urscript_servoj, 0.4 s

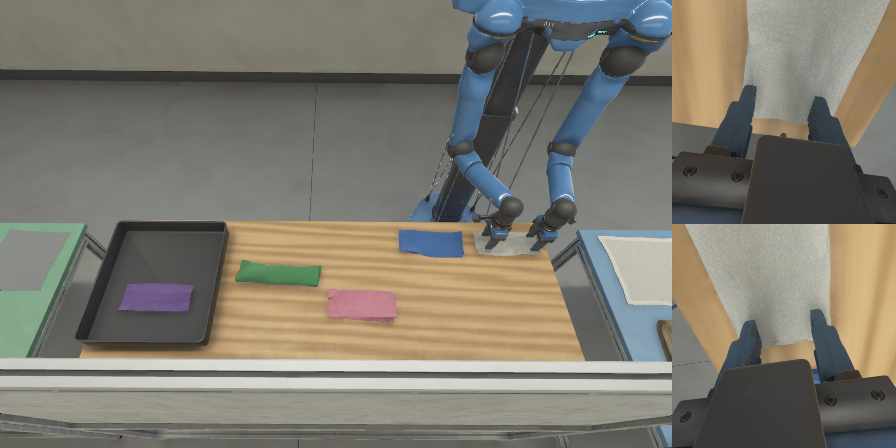R joints -22 3 98 0 -101 -69, 425 -73 37, -1 0 -100, 100 2 -1, 49. L joints -18 2 99 0 -101 -71, 427 103 38, -1 0 -100, -100 -2 1, 52. Torso joints 786. Base. Camera 1162 -661 1278, -54 -1 -84, -3 100 1
servoj([-0.3893, 0.0506, 1.7022, 0.0025, -1.7579, -1.2040]) # right
rq_move(123) # right
servoj([-0.3122, 0.0265, 1.7317, 0.0039, -1.7623, -1.2371]) # left
rq_move(115) # left
set_torso([0.786])
set_base([0.000, 0.000, 0.0000])

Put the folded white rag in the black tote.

servoj([-0.3637, 0.1192, 1.6242, 0.0015, -1.7466, -1.2288]) # right
servoj([-0.2942, 0.0847, 1.6714, 0.0031, -1.7580, -1.2553]) # left
